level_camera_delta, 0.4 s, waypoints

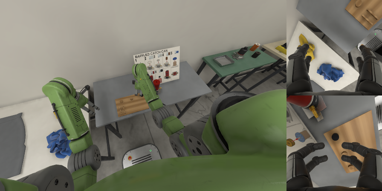R -30 677 471, -3 100 6, -13 6 -99, 39, tips 18 -30 131, 18 25 130, -18 25 130, -18 -25 130. L -359 559 289, -10 97 24, 81 22 -54, 126, tips 18 74 147, 18 -74 147, -18 -74 147, -18 74 147. Base. Head -17 57. Camera 755, 0 84 54, 100 0 0

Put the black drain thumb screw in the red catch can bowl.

R500526496493481496498t500503499i500501501m500500501r500499501 L500500500 B500500500
